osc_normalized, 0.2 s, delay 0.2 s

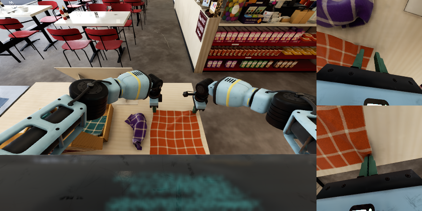R 540 -235 19, -1 1 -100, 100 -1 -1, 2. L 550 22 35, -1 0 -100, 100 -1 -1, 31. Base. Head 0 52. Camera 105 0 624, 62 0 -78, 0 -100 0

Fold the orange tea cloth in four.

[0.000, 0.000, 0.000, 0.000, 0.000, 0.000, 0.96, 0.001, -0.001, -0.047, 0.000, 0.000, 0.000, 0.44, 0.000, 0.000, 0.000, 0.000, 0.000]
